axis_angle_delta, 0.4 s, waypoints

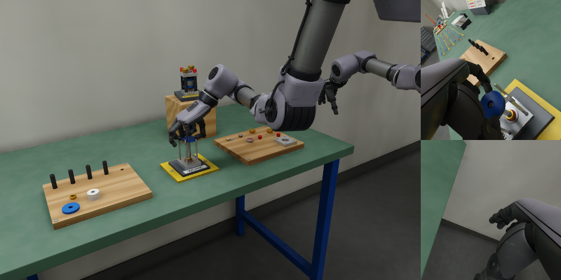R 612 -204 945, 4 -22 -97, 99 -12 7, 96, tips 15 -12 123, 26 105 124, 5 106 125, -16 106 122, -40 102 103. L 448 426 951, 0 2 -100, 0 -100 -2, 23, tips 15 -21 109, 23 -73 109, 5 -45 63, -16 -99 112, -28 -40 51. Base. Camera -494 620 1365, 88 -25 -40, -28 -96 -3

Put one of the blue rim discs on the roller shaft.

left position: 0.1 0.4 -0.5; rotation: 0.36 -0.90 0.24 0.1; gripper: 0.7; thumb: 0.3 -1.2 -0.4; index: -0.1 1.1 -0.4; middle: 0.0 0.0 0.0; ring: 0.0 0.0 0.0; little: 0.0 0.0 0.0
base: 0.0 0.0 0.0
